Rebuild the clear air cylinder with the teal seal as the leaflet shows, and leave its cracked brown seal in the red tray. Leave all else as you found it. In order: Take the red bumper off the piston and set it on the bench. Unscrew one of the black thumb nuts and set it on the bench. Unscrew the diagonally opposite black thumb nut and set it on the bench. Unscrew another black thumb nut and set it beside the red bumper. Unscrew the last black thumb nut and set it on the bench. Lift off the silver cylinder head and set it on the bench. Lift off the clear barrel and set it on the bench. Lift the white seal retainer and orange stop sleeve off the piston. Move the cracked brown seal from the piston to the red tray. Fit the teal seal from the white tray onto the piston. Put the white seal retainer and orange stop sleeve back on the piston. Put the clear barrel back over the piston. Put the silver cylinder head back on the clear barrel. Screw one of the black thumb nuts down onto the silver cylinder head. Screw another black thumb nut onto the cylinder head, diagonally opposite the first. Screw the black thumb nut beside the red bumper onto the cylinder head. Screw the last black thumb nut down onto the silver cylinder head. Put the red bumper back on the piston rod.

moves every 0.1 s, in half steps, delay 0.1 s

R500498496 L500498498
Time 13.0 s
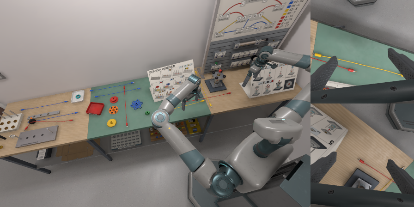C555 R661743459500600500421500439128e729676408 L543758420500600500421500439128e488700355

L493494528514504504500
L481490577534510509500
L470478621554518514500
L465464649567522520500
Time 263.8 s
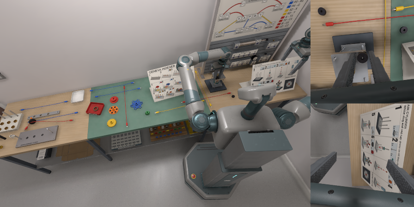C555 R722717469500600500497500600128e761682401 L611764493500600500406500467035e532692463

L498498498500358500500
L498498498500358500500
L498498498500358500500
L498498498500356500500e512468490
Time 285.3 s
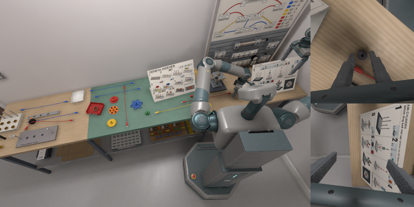C555 R722717469500600500497500600128e761682401 L651797466500600499442499418038e571701464

hold
hold
hold
L498498498502500500462
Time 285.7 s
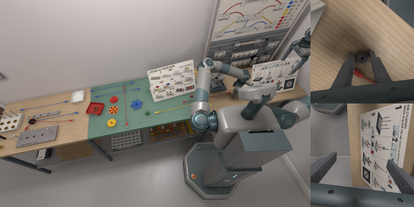C555 R722717469500600500497500600128e761682401 L651800466500600500442500418038e571702464

hold
hold
hold
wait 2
L498474500
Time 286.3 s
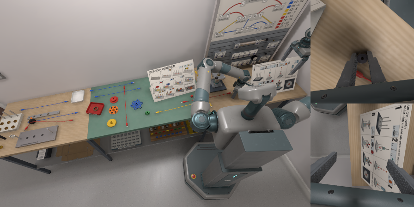C555 R722717469500600500497500600128e761682401 L651800466500600500442500418026e571702464

L495446503500496500500
L486410520500478498500
L476384540500456500500
L462370562500432500500
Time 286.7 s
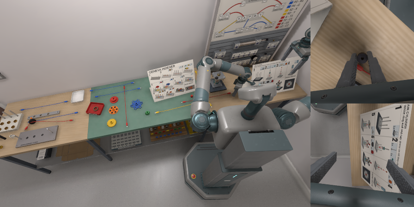C555 R722717469500600500497500600128e761682401 L650791468500600500447500415026e570698464

L455364577498414500500
L449366588500404500500
L445372595500400500500e469432480
L439390608500398500500e477444481
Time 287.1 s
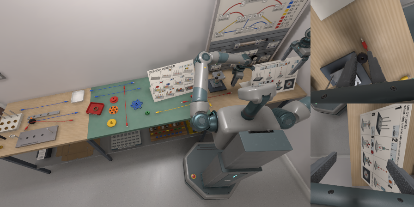C555 R721717469500600500497500600128e761682401 L643769481500600500493500400026e562686462

L432412621500396500500
L428442631502398500500
L426472631502406500500
L439500607502428500500
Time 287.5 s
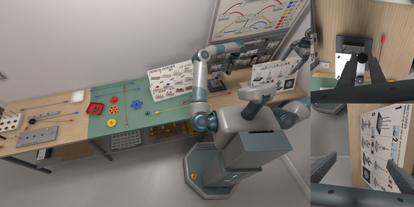C555 R722717469500600500497500600128e761682401 L632756501500600499549499413026e558679459

L458520573502450500500
L476522538
hold
L495504503502496500500
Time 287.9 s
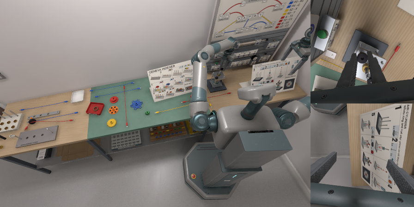C555 R722717469500600500497500600128e761682401 L626758513500600499571499430026e558683461

hold
hold
hold
hold
L498508498
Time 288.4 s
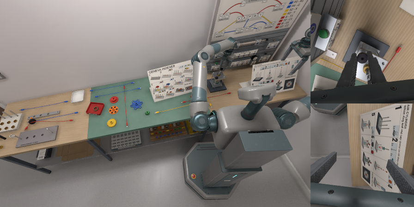C555 R722717469500600500497500600128e761682401 L626759514500600500572500431026e558683461

L500518500
L500528500
L500530500
hold
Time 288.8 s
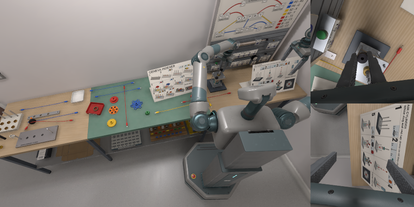C555 R722717469500600500497500600128e761682401 L626762514500600500572500431026e558685462

L500512498
hold
hold
L500498498500544500500
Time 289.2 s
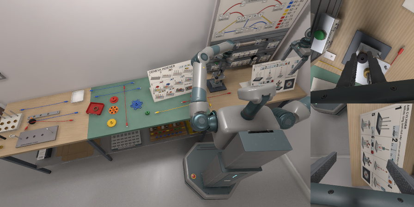C555 R721717469500600500497500600128e761682401 L625764514500600500572500431026e558686462

L500498498500590500500
L500498498500624498500
L500498498500638498500e496526509
L500498498500642498500
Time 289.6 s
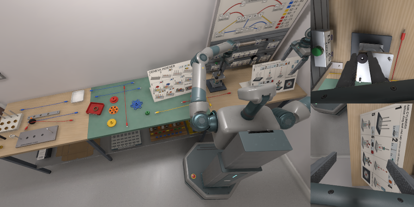C555 R722717469500600500497500600128e761682401 L626764514499600500533500405026e558688463

L500498500500642498500
L500498500500642498500
L500498500500642498500
L500498500500644498500e502524509
